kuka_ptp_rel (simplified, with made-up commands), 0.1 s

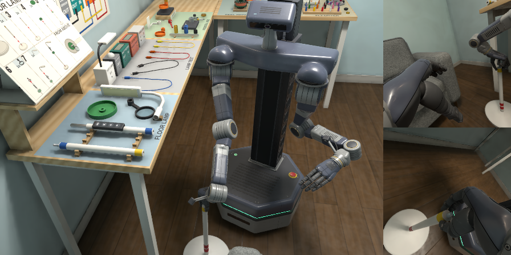R joints -30 58 32 11 -46 -102 154, 495 -68 426, 0 -1 -100, -62 -78 0, 19, tips 15 29 124, 24 63 125, 6 63 125, -11 43 56, -22 42 51. L joints 5 -22 61 111 91 -92 -56, 286 308 596, 40 -50 -77, -86 9 -50, 96, tips 15 12 123, 21 -106 124, 4 -106 125, -13 -107 122, -28 -104 102. Torso joints 279. Base. Camera 1308 442 1604, -66 -45 -60, -53 84 -5

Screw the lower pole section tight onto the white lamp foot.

R: PTP_REL {A1 -2.80, A2 -3.98, A3 -1.66, A4 7.62, A5 -0.40, A6 -0.17, A7 -7.86}
R: GRIP(22.5)
R: SET_index({index_x 0.1, index_y 1.6, index_z 0.2})
R: SET_middle({middle_x 0.0, middle_y 1.4, middle_z 0.1})
